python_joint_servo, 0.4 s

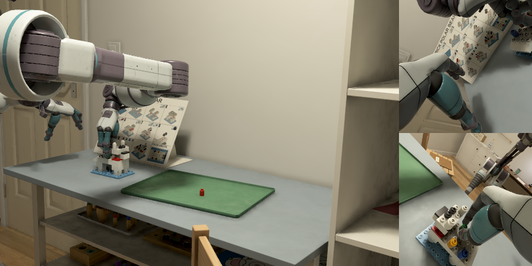R joints 107 27 -96 85 114 -103 -127, 634 -85 89, -6 -1 -100, -99 -10 6, 3, tips 22 42 153, 24 75 155, 9 55 79. L joints 76 52 -67 129 13 -73 40, 680 148 141, 40 26 -88, -84 48 -24, 119, tips 22 14 152, 30 -130 154, 6 -130 154. Torso joints 432. Camera -1048 -1081 567, 92 34 -20, 35 -94 3
right.servo_j([1.870, 0.478, -1.679, 1.482, 1.983, -1.803, -2.211])
right.gripper.move(0.003)
right.move_thumb(0.022, 0.042, 0.153)
right.move_index(0.024, 0.075, 0.155)
right.move_middle(0.009, 0.055, 0.079)
left.servo_j([1.334, 0.906, -1.168, 2.254, 0.218, -1.283, 0.695])
left.gripper.move(0.119)
left.move_thumb(0.022, 0.014, 0.152)
left.move_index(0.030, -0.130, 0.154)
left.move_middle(0.006, -0.130, 0.154)
torso.move(0.432)

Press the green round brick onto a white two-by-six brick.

right.servo_j([1.899, 0.503, -1.657, 1.516, 2.015, -1.831, -2.180])
right.gripper.move(0.006)
right.move_thumb(0.022, 0.038, 0.153)
right.move_index(0.023, 0.078, 0.155)
left.servo_j([1.333, 0.905, -1.169, 2.254, 0.217, -1.283, 0.696])
